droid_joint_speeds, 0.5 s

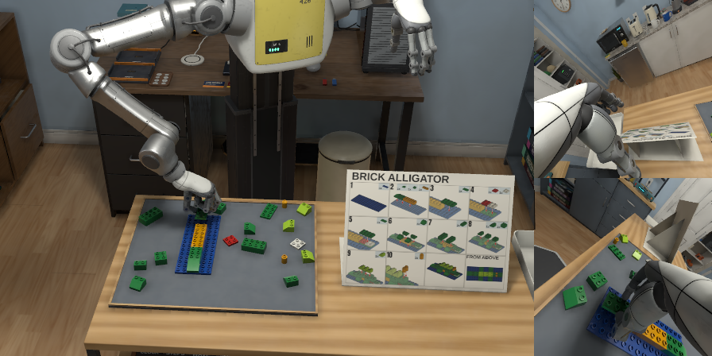R joints 12 89 -65 130 61 -16 -18, 352 -356 51, 1 -1 -100, 41 91 0, 13, tips 16 31 122, 18 72 124, 7 48 70, -11 45 62. L joints 99 59 -61 125 79 -95 87, 578 96 552, 0 0 -100, -100 0 0, 104, tips 9 10 133, 25 -112 135, 6 -113 135, -11 -113 131. Torso joints 831. Base. Camera 1782 -710 1222, -76 29 -58, 36 93 1

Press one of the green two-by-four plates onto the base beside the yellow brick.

[0.31, 0.01, -0.22, -0.07, 0.69, 0.01, -0.47, 1.00, 0.000, 0.000, 0.000, 0.000, 0.000, 0.000, 0.000, 0.000, 0.000, 0.000, 0.000, 0.000, 0.00, 0.00, 0.00, -0.01, 0.00, 0.00, -0.01, 0.00, 0.000, 0.000, 0.000, 0.000, 0.000, 0.000, 0.000, 0.000, 0.000, 0.000, 0.000, 0.000, 0.000, 0.000, 0.000, 0.002]
